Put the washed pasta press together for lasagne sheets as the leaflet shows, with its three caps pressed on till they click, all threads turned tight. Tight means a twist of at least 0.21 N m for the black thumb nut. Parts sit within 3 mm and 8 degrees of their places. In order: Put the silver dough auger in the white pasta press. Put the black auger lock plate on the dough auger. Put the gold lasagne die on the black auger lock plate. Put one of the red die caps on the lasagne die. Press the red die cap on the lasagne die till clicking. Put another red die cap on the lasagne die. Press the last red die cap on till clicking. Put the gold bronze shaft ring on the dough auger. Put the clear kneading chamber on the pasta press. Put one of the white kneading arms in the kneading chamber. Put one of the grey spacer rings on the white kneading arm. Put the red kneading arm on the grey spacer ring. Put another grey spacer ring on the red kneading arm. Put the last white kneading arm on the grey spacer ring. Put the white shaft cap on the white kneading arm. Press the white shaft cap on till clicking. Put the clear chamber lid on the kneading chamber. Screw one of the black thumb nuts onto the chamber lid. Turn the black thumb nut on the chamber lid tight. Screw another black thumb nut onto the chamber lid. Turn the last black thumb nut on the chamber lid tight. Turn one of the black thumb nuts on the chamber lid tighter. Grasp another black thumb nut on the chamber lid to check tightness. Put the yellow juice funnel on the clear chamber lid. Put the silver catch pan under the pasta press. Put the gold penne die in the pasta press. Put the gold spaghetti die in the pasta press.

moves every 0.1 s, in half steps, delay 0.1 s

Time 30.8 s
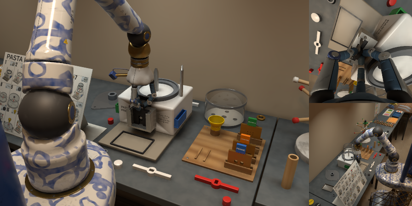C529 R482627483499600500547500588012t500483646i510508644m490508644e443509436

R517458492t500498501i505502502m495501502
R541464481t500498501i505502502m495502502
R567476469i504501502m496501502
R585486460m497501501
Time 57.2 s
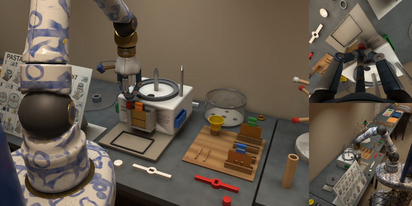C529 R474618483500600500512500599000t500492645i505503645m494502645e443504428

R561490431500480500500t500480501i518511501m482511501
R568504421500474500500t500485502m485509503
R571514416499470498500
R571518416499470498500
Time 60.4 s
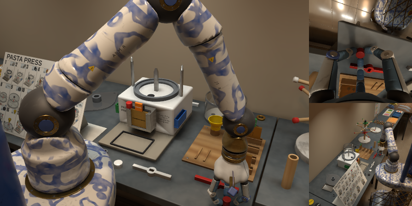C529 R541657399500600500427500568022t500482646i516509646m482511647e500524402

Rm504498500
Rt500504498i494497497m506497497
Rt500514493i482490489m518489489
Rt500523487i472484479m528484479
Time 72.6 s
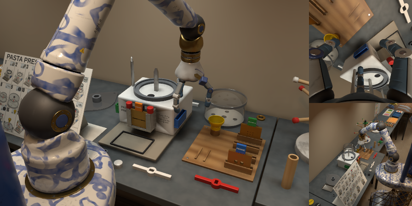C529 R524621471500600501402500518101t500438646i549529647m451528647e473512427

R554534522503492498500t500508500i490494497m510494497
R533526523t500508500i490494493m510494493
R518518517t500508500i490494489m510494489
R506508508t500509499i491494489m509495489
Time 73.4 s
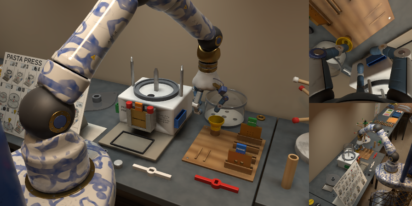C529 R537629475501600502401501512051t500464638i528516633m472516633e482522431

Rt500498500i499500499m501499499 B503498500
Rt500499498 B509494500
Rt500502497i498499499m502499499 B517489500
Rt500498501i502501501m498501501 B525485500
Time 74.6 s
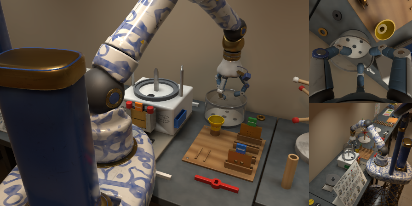C529 R565629502501600502401501513046t500469633i526516633m473515633e512522459

B522486500
B514491500
hold
hold
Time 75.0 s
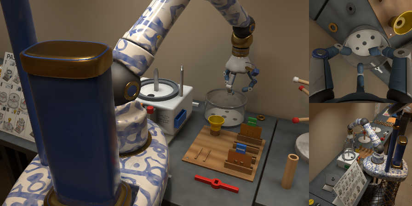C529 R572629508501600502401501513046t500469633i526516633m473515633e517522465

hold
hold
hold
hold
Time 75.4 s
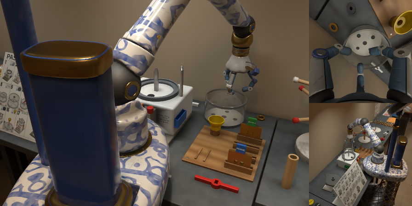C529 R571629508501600502401501513046t500469633i526516633m473515633e517522465

R502500499
R510502500
R522504499
R541508494500498500500
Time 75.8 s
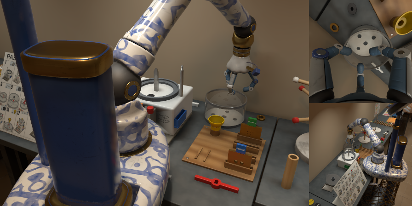C529 R573629508501600502401501513046t500469633i526516633m473515633e518522465

R558514491502492499500
R577520489503484498500
R587526489503478498500
R580538489503480498500
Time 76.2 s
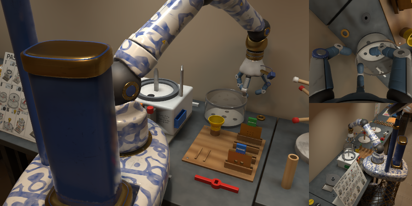C529 R589633506501600503400501502046t500469633i526516633m473515633e528532464

R567552492503486498500
R549560495
R533560497
R517548502
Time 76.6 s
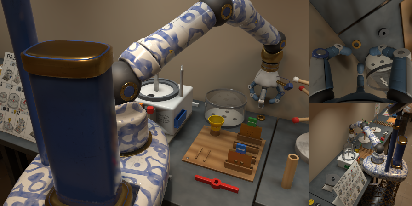C529 R600645505501600504400502496046t500469633i527516633m473515633e537545464

R507532502
hold
R500504500
hold
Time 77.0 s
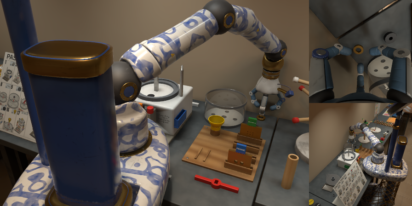C529 R601649505502600505400502496046t500469633i527516633m473515633e538549464

hold
R500510503
R499524508
R502542516
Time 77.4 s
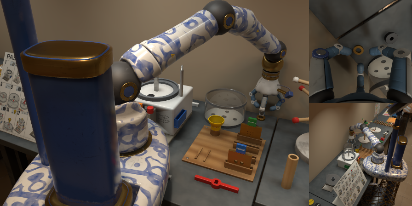C529 R600651505502600505400502496046t500469633i527516633m473515633e538549465

R502556519t500501500i498498500m503499500
R501552514t500504500i496497500m504498500
R499534506i496497500m504498500
R498516501t500504500i495498500m504497500
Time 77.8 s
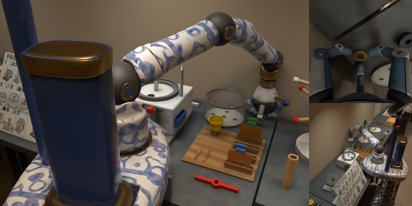C529 R601662509502600504400502496039t500472633i523513632m476514633e540559467

R500506500t500505500i496498501m504497500
Rm504497500
Rt500504500i497498501m504498500
Rt500498500i501500501m501500500
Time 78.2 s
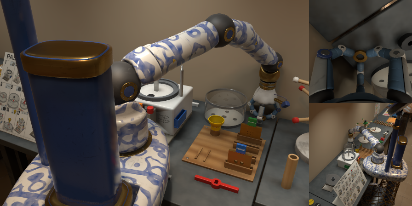C529 R601662508502600504400502496030t500476633i519511632m480511633e540559467

Rt500500499i498499499m503499498
Rt500502498i496498498m505498497
Rm504498498
R500500500t500503499
R500498500i497498500m504498499
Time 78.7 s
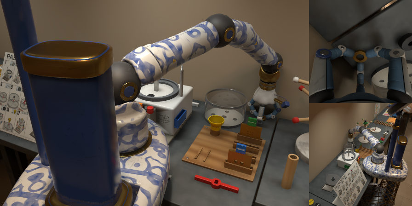C529 R601662508502600505400502496029t500476632i519511630m481511632e540559467

R500492500
R500488500m504497498
R500486500i496498498
R497486500
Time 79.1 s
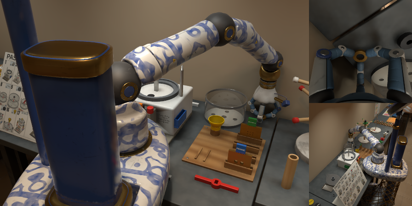C529 R601660509502600505400502496029t500476632i519511632m481510632e540558467

hold
R500496500
hold
hold
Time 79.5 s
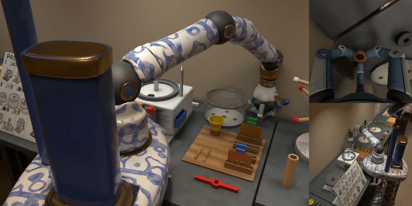C529 R601659509502600505400502496029t500476632i519511632m481510632e540557467

R499488498
R496474495500504500500
R491456484500516500500
R483442475498528501500
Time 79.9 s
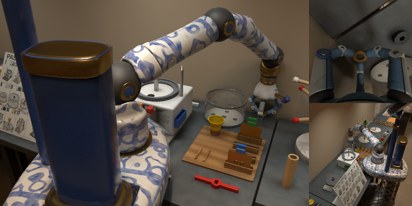C529 R600654507503600505400503501029t500476632i519511632m481510632e538552466

R475430471498534501500e468426494
R466426476498536501500e460424498
R459426489500538503500e456428498
R454428500500540503500
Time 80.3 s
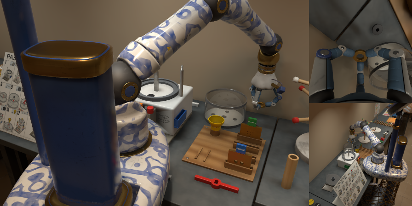C529 R595641503503600504403502523029t500476632i519511632m481510632e533540465

R451432512500540503500
R447434520497538502500
R446442521497536502500
R449450516498532501500
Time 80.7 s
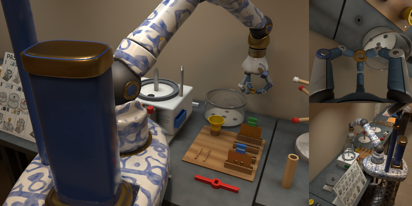C529 R584627505503600503413501550029t500476632i519511632m481510632e522527465

R462464506500522503500
R473480501500514503500
R486492498
hold
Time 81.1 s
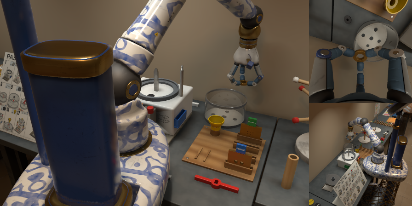C529 R577621507503600503422501562029t500476632i519511632m481510632e515520465

hold
hold
B497502500
B489507500
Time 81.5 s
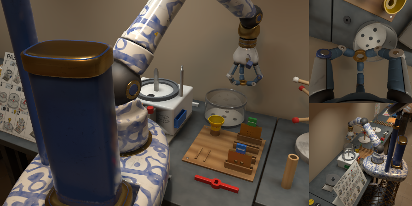C529 R576621506503600502422501562029t500476632i519511632m481510632e515520465

B477513500
B468519500
Rt500502500i496497498m504498498 B463522500
B466520500
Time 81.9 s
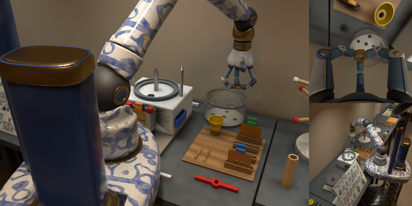C529 R566621496503600502422500562029t500476632i519510632m481510632e505520455

B471517500
B482510500
hold
hold
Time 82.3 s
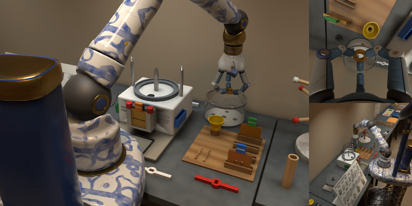C529 R560621489503600503422501562029t500476633i519510631m481510632e498520448

hold
hold
hold
hold
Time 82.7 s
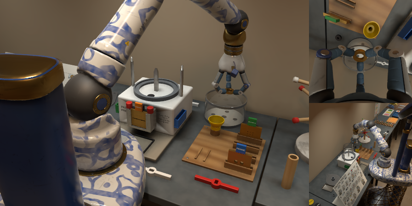C529 R560621490503600502422501562029t500476633i519510631m481510632e498520448

R498490501500504500500
R492476503500508500500
R479460511500516500500
R463450521500526500500
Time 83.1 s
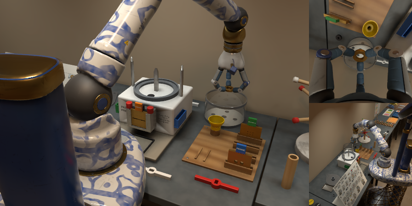C529 R559618490503600502424501565029t500476633i519510631m481510632e497519448

R445448530498532501500
R434450535498536501500
R429452539498538501500
R426454539498538501500
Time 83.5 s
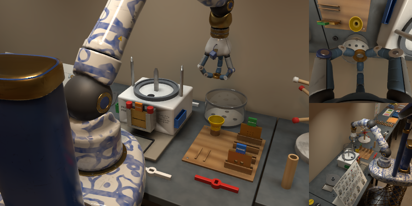C529 R547607497503600502442501582029t500476633i519510631m481510632e488514448

R426460539500538500500
R424464538500538500500
R421466535500538503500
R417470530500538503500
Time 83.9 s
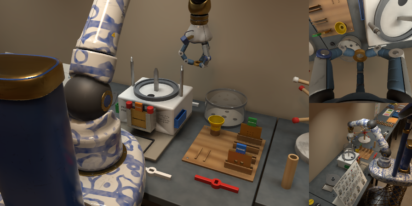C529 R529598505503600501470500595029t500476633i519510631m481510632e475509448

R414476526500538500500
R411484518500538500500
R410494511498538501500
R412504507498538501500
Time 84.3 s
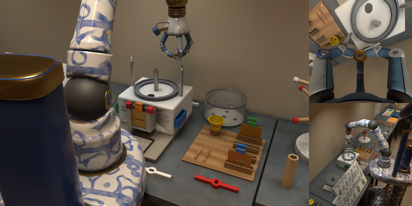C529 R511595510503600500498500600029t500476633i519510631m481510632e466505446

R420518504500536500500
R433526498500532500500
R458528497500522500500
R479522499500512500500t500503498m503498498
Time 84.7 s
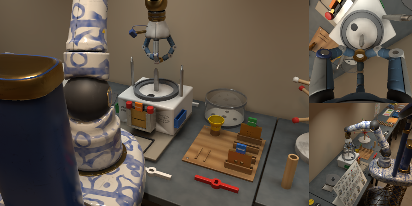C529 R497599510504600499520500598029t500476633i519510631m481510632e460504444

R493514500
hold
hold
hold
R502508499500500503500
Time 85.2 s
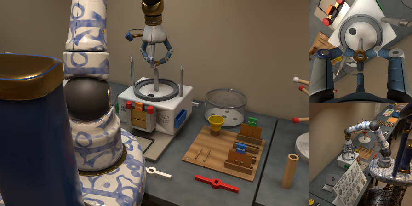C529 R496601510504600499522500598029t500476632i519510631m481510632e460504445

R503516500498500504500
R501522502
R500526500e495508516
R500532500
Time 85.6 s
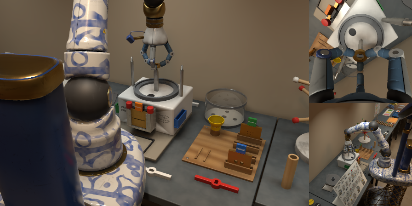C529 R496605510502600498522501598029t500476632i519510631m481510632e460505448

R500538500
R502548499
R499556498
R500558500i495498497m503498499
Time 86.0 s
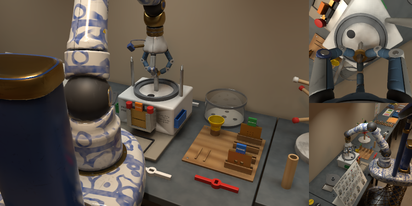C529 R496614510502600498522502598029t500476632i519510631m481510632e461508452

R500556500
R500542500
R499528498
R500514500
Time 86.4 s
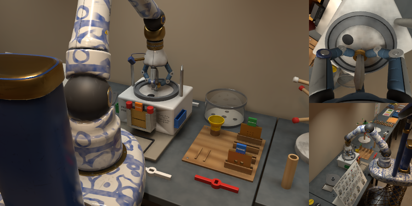C529 R496624510502600498522502598029t500476632i518511631m480510633e462511457

hold
hold
hold
Rt500502499i497497498m503499499
Rt500501500i499499500m501500500
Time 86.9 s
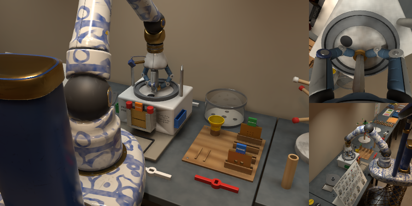C529 R496626510502600498522501598029t500476632i518511631m480510633e462512457

Rt500499500i501500500m499500500
Rt500499500i501501500m499501500
Rt500498500i501501500m498501500
R500496500t500497500i502501500m498501500
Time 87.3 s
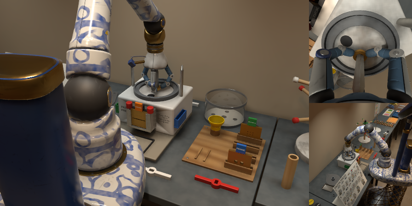C529 R496626510502600498522501598031t500475633i519511631m479510633e462512457

R500486500t500495500i505503500m495503500
R502476503t500499500i503501501m499502500
R515468516t500496500i507504501m495504500
R536464533t500493505i510506508m491506507
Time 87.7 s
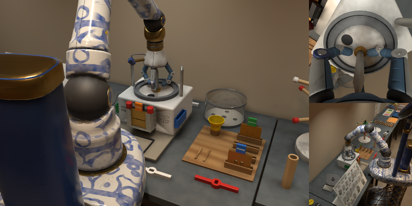C529 R497622510502600498522501598039t500471633i523513632m476513633e462511456

R560470549500502500500t500487512i510506512m488507512
R579478558501504502500t500484512i514508512m488507510
R594488554501506502500t500483507i516509507m485509506
R605496545t500485503i517510503m484510503
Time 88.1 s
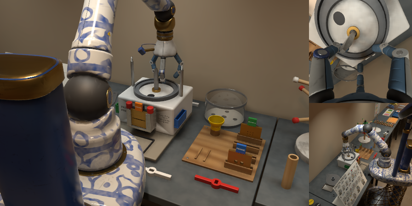C529 R507617519502600498523501597068t500458644i536521644m463521644e467515461

R612506530503504500500t500484500i517510501m483510501
R612512515503506500500t500481500i516509500m484510500
R613518496503506500500t500483501i515509500m485509500
R613524479503506500500t500481500i514508500m486509500
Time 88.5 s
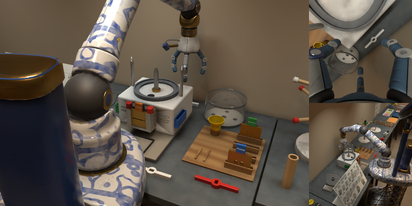C529 R533618526500600498527502596120t500433647i559534647m441534647e485531468

R609528465504504499500t500489500
R602530455504504499500t500494500m496502500
R586532452t500499500m499500500
R573534454
